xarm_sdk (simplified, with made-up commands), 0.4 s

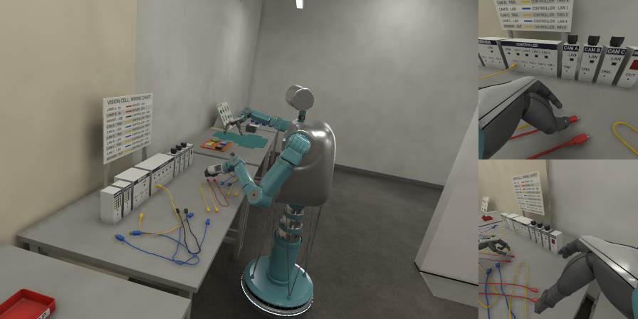R 517 -401 232, -23 63 -74, 94 35 0, 96, tips 15 -12 123, 21 106 124, 4 106 125. L 529 31 49, 37 -56 -74, -84 -55 0, 12, tips 15 -28 124, 15 -66 125, 7 -43 74. Base. Camera 100 1561 694, 16 -94 -31, -97 -22 14
right.set_servo_cartesian([516.6, -401.4, 232.4, -179.9, -41.9, 110.2])
right.set_gripper_position(850)
right.move_thumb(15.1, -12.1, 123.1)
right.move_index(21.2, 105.7, 124.2)
right.move_middle(4.1, 106.4, 125.3)
left.set_servo_cartesian([529.0, 30.7, 49.2, -180.0, -42.0, -56.9])
left.set_gripper_position(106)
left.move_thumb(15.4, -27.8, 123.7)
left.move_index(14.9, -66.2, 125.1)
left.move_middle(6.7, -43.3, 73.7)
base.move(0.0, 0.0, 0.0)

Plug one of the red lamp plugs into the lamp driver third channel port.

right.set_servo_cartesian([516.5, -401.6, 232.3, -180.0, -41.9, 110.2])
right.move_thumb(15.0, -12.0, 123.1)
right.move_index(21.2, 105.6, 124.3)
right.move_middle(4.0, 106.3, 125.3)
left.set_servo_cartesian([540.9, 12.2, 25.4, -180.0, -41.9, -58.6])
left.set_gripper_position(110)
left.move_thumb(15.4, -28.0, 123.8)
left.move_index(15.0, -66.5, 125.1)
left.move_middle(6.6, -43.6, 73.6)
base.move(0.2, 0.0, 0.0)
